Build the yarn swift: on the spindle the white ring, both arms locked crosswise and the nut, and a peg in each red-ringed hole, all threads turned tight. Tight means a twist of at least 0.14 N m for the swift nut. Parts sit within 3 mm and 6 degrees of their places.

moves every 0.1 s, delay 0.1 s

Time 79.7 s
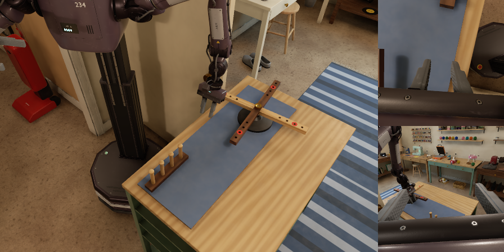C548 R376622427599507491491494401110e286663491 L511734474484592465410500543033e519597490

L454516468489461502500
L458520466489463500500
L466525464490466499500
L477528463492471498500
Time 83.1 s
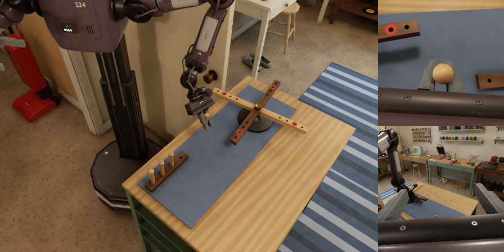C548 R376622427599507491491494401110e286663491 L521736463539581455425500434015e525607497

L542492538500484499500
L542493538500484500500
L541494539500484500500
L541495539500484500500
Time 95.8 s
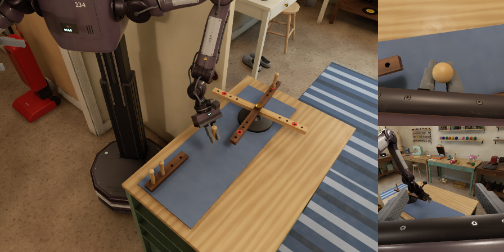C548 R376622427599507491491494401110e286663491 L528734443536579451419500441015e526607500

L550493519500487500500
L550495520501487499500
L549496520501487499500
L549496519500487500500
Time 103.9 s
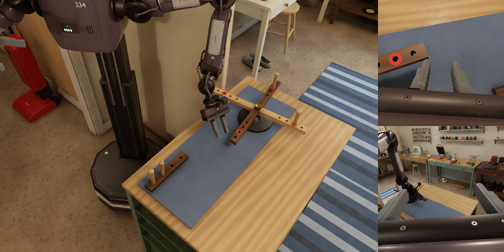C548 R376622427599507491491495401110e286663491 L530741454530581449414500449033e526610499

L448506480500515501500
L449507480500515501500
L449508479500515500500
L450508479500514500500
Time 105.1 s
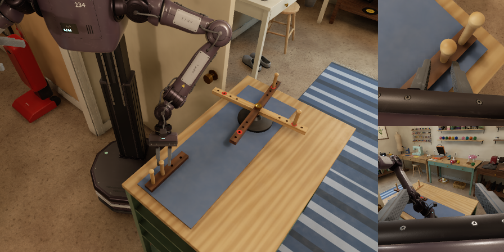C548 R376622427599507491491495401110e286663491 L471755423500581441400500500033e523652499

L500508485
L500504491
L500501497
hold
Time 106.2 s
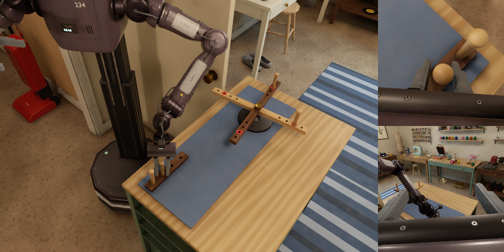C548 R376622427599507491491495401110e286663491 L471758417500581441400500500033e522656497

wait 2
L500499500500500500467
hold
L499499501
hold
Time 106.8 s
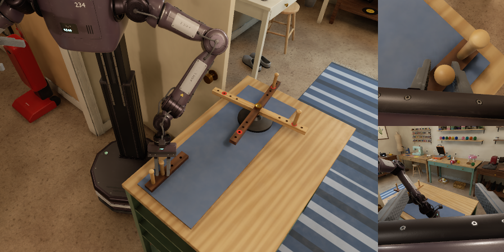C548 R376622427599507491491494401110e286663491 L471758416500581441400500500031e522656497

hold
hold
L500496501
L500488501
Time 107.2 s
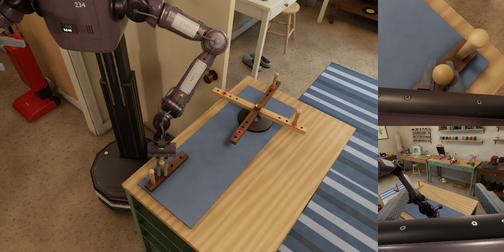C548 R376622427599507491491494401110e286663491 L471758417499581441400500500015e522656497

L501483502
L502482505
L508483513500498500500
L516485523500494500500
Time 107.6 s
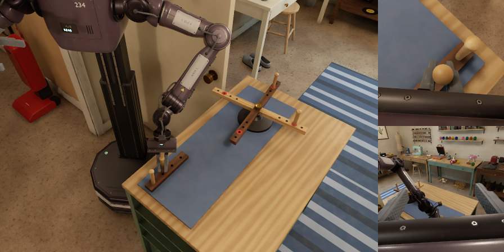C548 R376622427599507491491494401110e286663491 L472752418500581441400500500015e524651498

L524487535499486500500
L532487546499478500500
L537487552500472499500
L539488554500469499500
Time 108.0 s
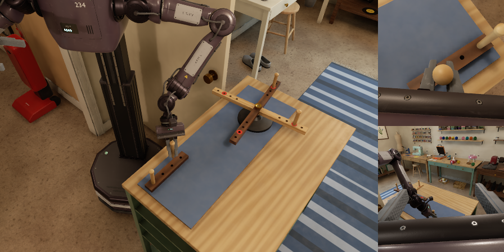C548 R376622427599507491491494401110e286663491 L484746434514581443403499475015e527637501

L539489555500465500500
L539489557500463500500
L536491554500464499500
L532493549501468499500
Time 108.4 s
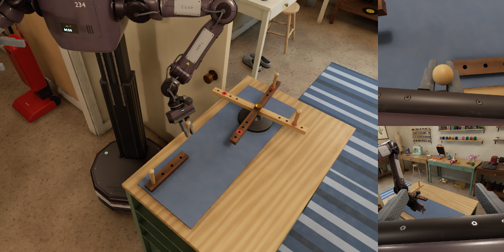C548 R376622427599507491491494401110e286663491 L502741458541581458429499430015e528624501

L529493545501470500500
L529494546500470500500
L530494549500470499500
L532494551501469499500
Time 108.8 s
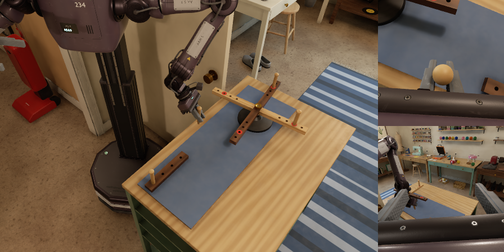C548 R376622427599507491491495401110e286663491 L514738477555581480467499406015e528618502

L534493555501467500500e499488508
L535494558501467500500e498482510
L532495555501471500500
L528496549500476500500
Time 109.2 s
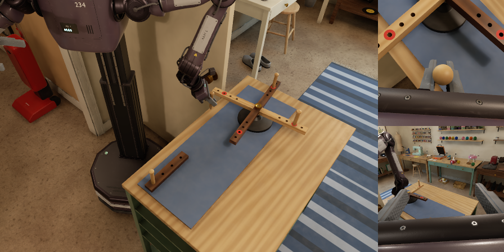C548 R376622427599507491491494401110e286663491 L529735500558581508514500401015e527612505

L523498541500482500500
L517501532500487500500
L511503523
L507503514
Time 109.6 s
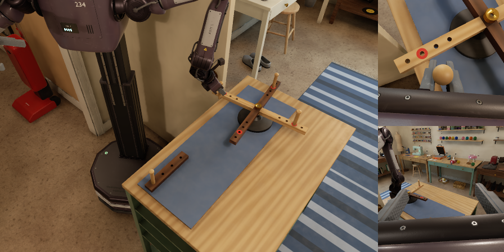C548 R376622427599507491491494401110e286663491 L539736517554581522538500408015e526605506

L503501507500500500500
hold
hold
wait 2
L499500501
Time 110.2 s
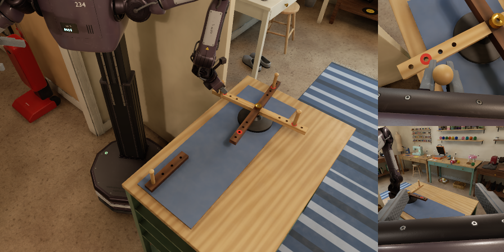C548 R376622427599507491491494401110e286663491 L540736519554581522538500408015e526605506

L498500501
hold
hold
L502500507
L505500514
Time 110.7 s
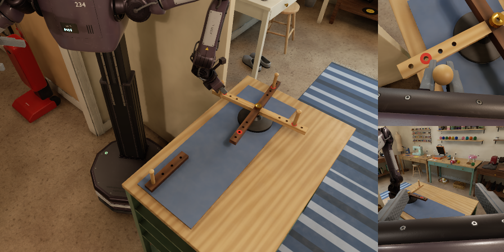C548 R376622427599507491491494401110e286663491 L540736519554581522538500408015e526605506

L508501518
L509501519
L508502517
L506502515
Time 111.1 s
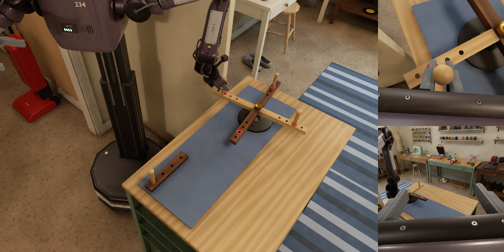C548 R376622427599507491491494401110e286663491 L543737525554581522538500408015e525605505

L503503509
L501503505
L499503502
L499504501
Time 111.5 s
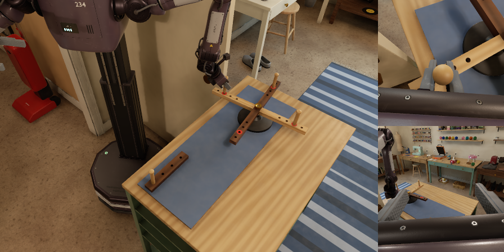C548 R376622427599507491491494401110e286663491 L545739529554581522538500408015e526606504

L499504501499500499500
L498505502498500497500
L498508502498500496500
L498510502498500497500
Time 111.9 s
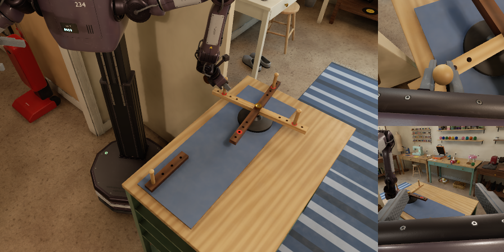C548 R376622427599507491491494401110e286663491 L545741529557580521538497408015e527611504

hold
L499502501
hold
hold
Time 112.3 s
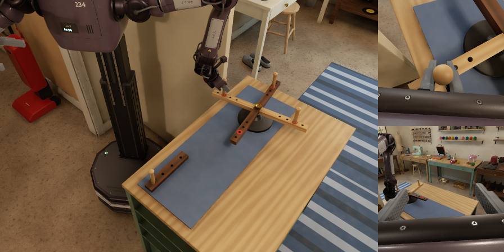C548 R376622427599507491491494401110e286663491 L545743530558579520538495408015e527612504

L499505501
L499509501500500500500
L500510500
L500510500
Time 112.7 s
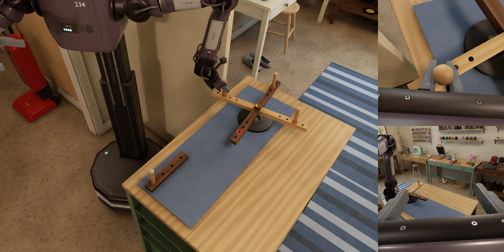C548 R376622427599507491491495401110e286663491 L545745530559578520538495408015e528614504

L499510500499500500500
L499508501
L500507501
hold
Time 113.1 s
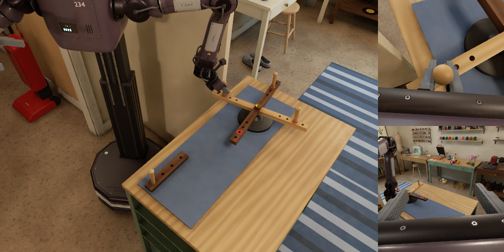C548 R376622427599507491491494401110e286663491 L545746530560578519538494408015e528617504

hold
hold
L499502500501500502500
L499497500501500503518
L500494500502500504500
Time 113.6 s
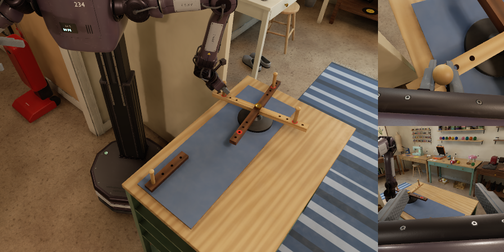C548 R376622427599507491491495401110e286663491 L545746529559578520538495408015e528616504

L500491501503500505500
L500493501
hold
hold
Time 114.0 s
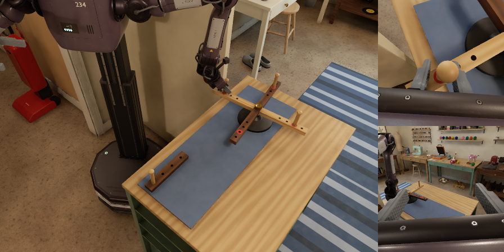C548 R376622427599507491491495401110e286663491 L545744529555581522538500408033e527611504

hold
hold
hold
L493496498
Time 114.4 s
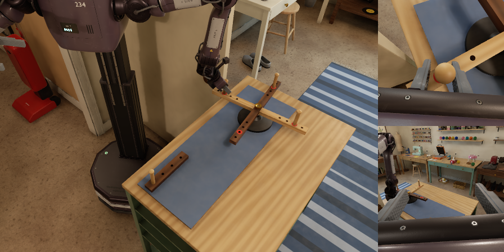C548 R376622427599507491491494401110e286663491 L545744529555581522538500408033e527611504

L485491495
L477488488500501500500
L471489481500503500500
L467493470500508500500
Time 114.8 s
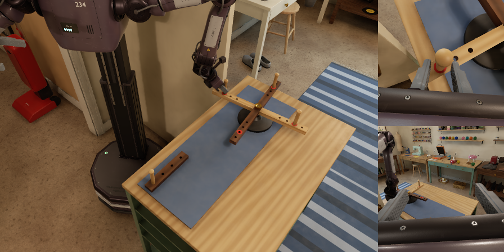C548 R376622427599507491491494401110e286663491 L539741526555581522538500407033e527609505

L465497462500514500500
L466500458500518500500
L469502458500519499500
L471503460500519499500
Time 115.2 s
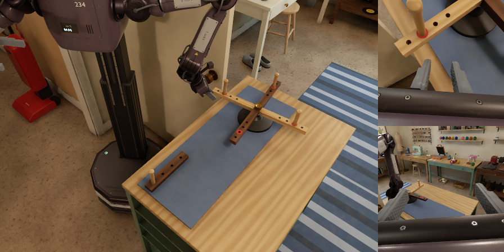C548 R376622427599507491491495401110e286663491 L523739508558581509516500401033e528618504

L473503463500519500500
L474503464500519500500
L474504465500519500500
L476504466500519500500
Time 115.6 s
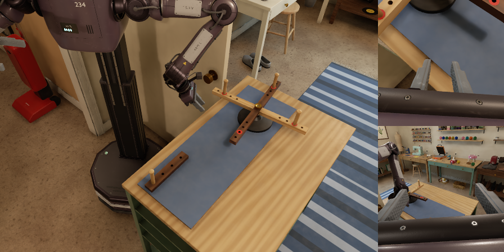C548 R376622427599507491491495401110e286663491 L512740493559581495491500400033e528629502

L477504467499519500500
L476504467499518500500
L477504468500518500500e499504496
L480504472500516500500e501495500
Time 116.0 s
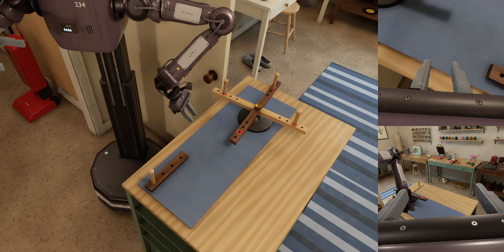C548 R376622427599507491491495401110e286663491 L502742478555581478463500407033e527636499

L483502477500513500500e502493503
L484501480500512501500e501495502
L482502476499514501500e499502497
L479503469499517500500
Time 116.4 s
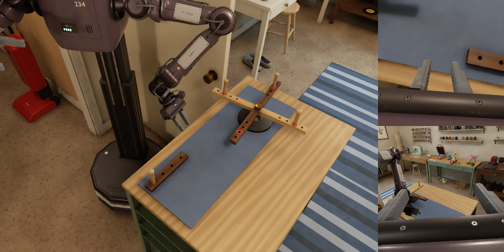C548 R376622427599507491491494401110e286662491 L494744467549581468444501417033e528635499

L478503466500519500500
L476505465500520500500
L475505464499519500500
L474506465499519501500
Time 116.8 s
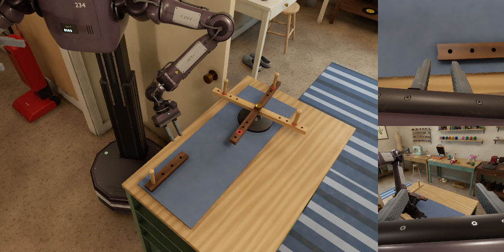C548 R376622427599507491491495401110e286663491 L483746450537581454421501438033e525641493

L474506463500519501500
L474507461500519500500
L473508459500519500500
L473509456500519500500
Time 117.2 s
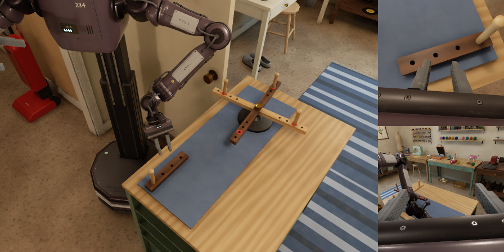C548 R376622427599507491491494401110e286663491 L473749435524581446408500460033e523644488

L477510456500516500500
L483512459500512501500
L492512466500506501500
L500512475500502500500
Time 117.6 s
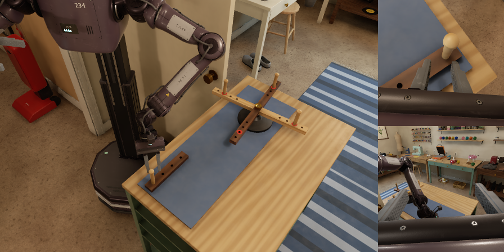C548 R376622427599507491491495401110e286663491 L462754415510581442402500483033e518650480

L502509483
L502505490
L501502495
hold
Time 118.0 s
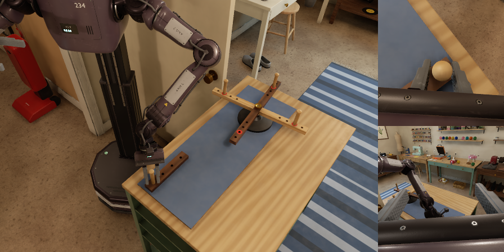C548 R376622427599507491491494401110e286663491 L463758407509581442401500485033e514653476

hold
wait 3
L501499502
hold
hold
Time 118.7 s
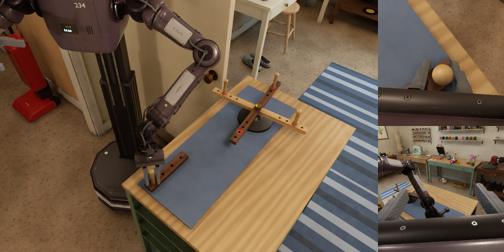C548 R376622427599507491491495401110e286663491 L463758406509581442401500484033e514654476

hold
L500500501500500500467
hold
L500499501
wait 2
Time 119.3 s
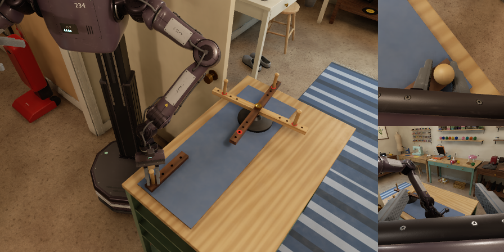C548 R376622427599507491491494401110e286663491 L463759406509581442401500484020e514654476

hold
L500497501
L500490501
L501481501
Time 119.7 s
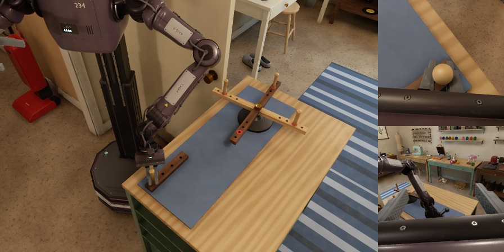C548 R376622427599507491491494401110e286663491 L463758406509581442401500484015e514653476

L502471502
L507465505499497500500
L517465510499491500500
L527471514500486500500
